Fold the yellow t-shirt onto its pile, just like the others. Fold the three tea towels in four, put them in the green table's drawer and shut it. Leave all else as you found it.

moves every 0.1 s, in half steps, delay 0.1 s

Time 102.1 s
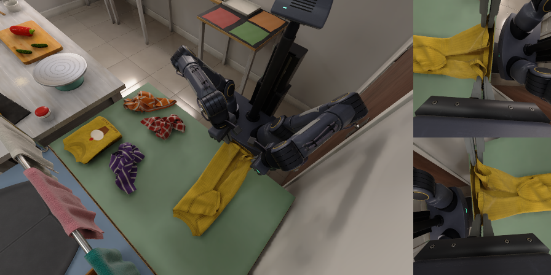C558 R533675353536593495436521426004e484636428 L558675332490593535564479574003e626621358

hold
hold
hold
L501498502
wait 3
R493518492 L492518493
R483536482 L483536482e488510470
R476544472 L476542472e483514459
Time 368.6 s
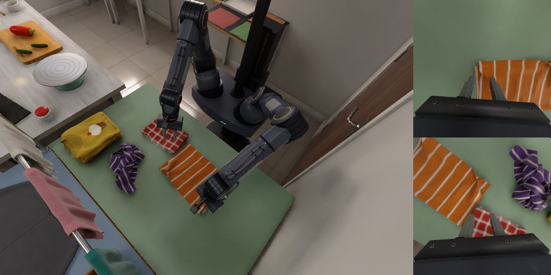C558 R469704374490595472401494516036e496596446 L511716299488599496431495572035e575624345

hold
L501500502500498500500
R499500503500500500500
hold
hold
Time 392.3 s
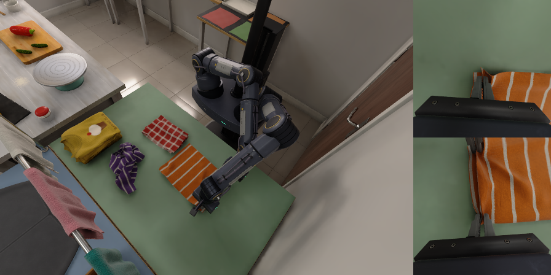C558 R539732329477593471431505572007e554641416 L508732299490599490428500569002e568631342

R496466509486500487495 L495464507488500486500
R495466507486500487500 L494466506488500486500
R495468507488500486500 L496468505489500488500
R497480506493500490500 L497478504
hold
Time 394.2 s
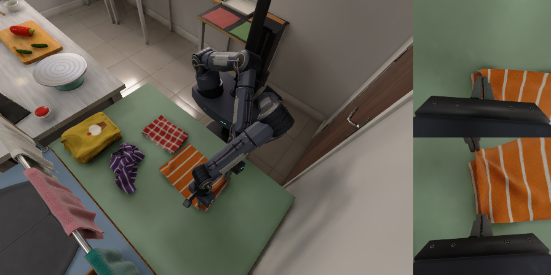C558 R537725331487591461432520570002e549630420 L507725300500598482429513569002e563625347

R479464525488500486500 L478464523480500484500
R472452531486500483500 L469452531475502479500
R472456533486500483500 L472456529477500478500e455484534
R472462531487500484500 L471462530480500479500
R469466535487500484500 L468466533482500483500
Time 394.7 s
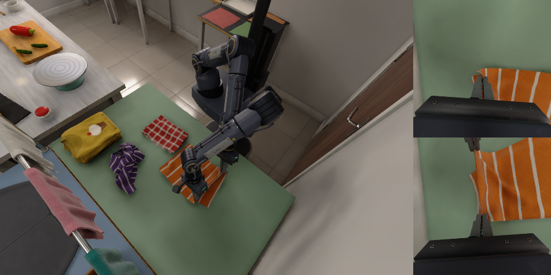C558 R531715337499587451436537567002e536614426 L501715307516592464433536565002e552620355

R466472539487500484500 L465472537484500484500
R464476542486500483500 L462474539484500484500
R462480543486500483500 L460478540484500484500
R463482541486500483500 L462480539484500484500
R464486542487500484500 L462486539485500485500
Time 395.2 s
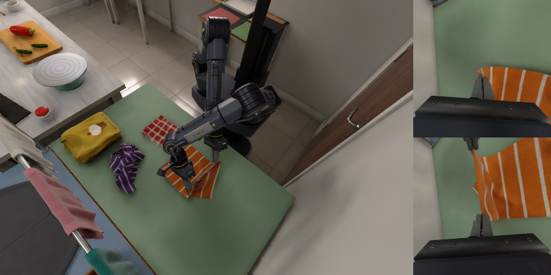C558 R521710347511580441443554562002e509603432 L491709316529583453440554559002e539620364

R464494542488500486500 L461494537488500486500
R466504541489500488500 L462504539488502486500
R464512542491498487500 L460512540489502488500
R465516544491498487500 L460516540490500490500
R465516544491500487500 L459516538490500490500
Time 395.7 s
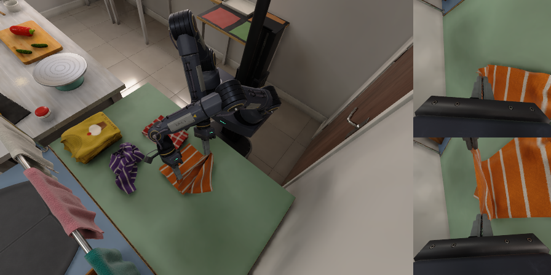C558 R511711357519572433449566556002e477606437 L481711326538574445447566553002e525627372

R467518540492500489500 L463518536490500490500
R468522542493498490500 L464522535491500491500
R469528540495498491500 L465528532494500494500
R471534539497498495500 L465532532498502496500
R473540538498498496500 L467536532498502496500
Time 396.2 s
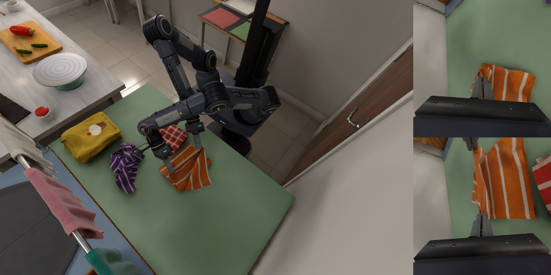C558 R502717366524566429454573551002e455617444 L472717335543568441452573548002e514638380

R476542536 L469538531
R478546535501500497500 L471544527497500499500
R480550531501500497500 L472546524
R481554528 L475550521
R487552526 L479548516
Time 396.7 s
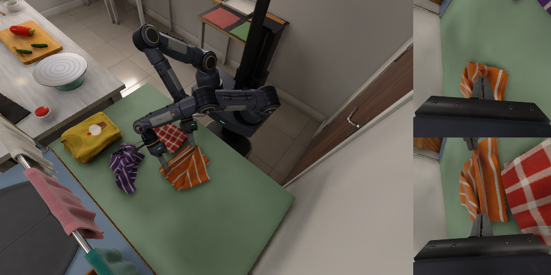C558 R495728374525564427455574550002e442630448 L464728342545566440453575547002e507651386

R494536519 L489532508
hold
hold
hold
L500500496
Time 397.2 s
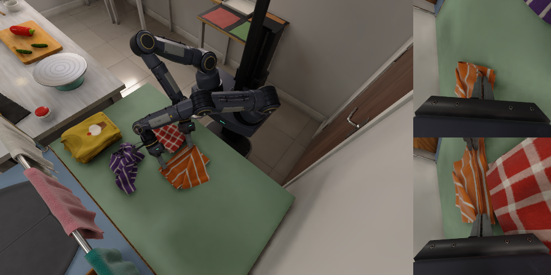C558 R493732375524564427456574550002e439634448 L463732344544566440453575547002e505655387

hold
hold
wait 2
R505502504504498498510 L501498497503502505510
R503502505502498499516 L500496500507502510516e512480480
R501500506 L499496503509500513500
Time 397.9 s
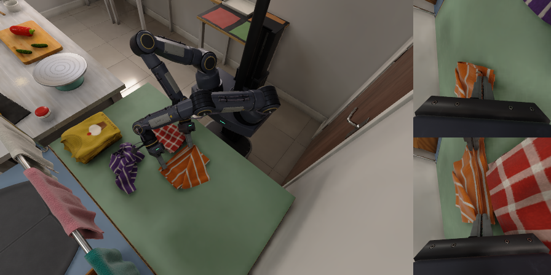C558 R493732375525564427456574550002e439634449 L462732344543568440452573548002e506653386

R498496505503498501520 L499498503512500514500
R489482513 L498506508517500518500
R480470522 L495506507522500524500
R477458529506500506500 L495508507526500527500
R474458528512500514503 L495508507527500529500
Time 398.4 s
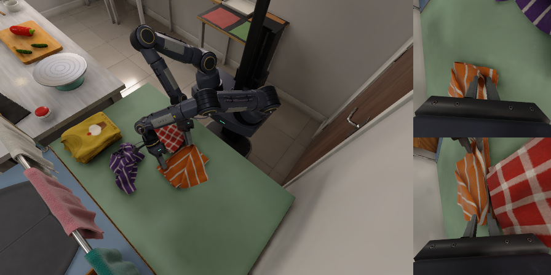C558 R490727379525565428455574551022e441627457 L461732345531581450442558557018e512645379

R476458527516500516500 L495508507527500529503
R476460527516500516500 L493506508524500528500
R476460527516500516500 L487506514521500525500
R474460528515500519503 L482504517519500522500
R471460527515500519500 L481504519518500520500
